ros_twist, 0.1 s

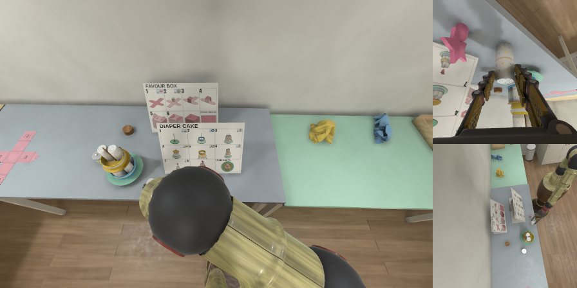R 197 599 954, 34 60 -72, -87 50 0, 43. Base. Camera 37 221 1781, 50 17 -85, 33 -94 0

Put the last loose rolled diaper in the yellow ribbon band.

twist: {linear: {x: 0.001, y: 0.010, z: 0.109}, angular: {x: 0.00, y: 0.00, z: 0.00}}
gripper: {position: 0.033}
cmd_vel: {linear: {x: 0.000, y: 0.000}, angular: {z: 0.00}}
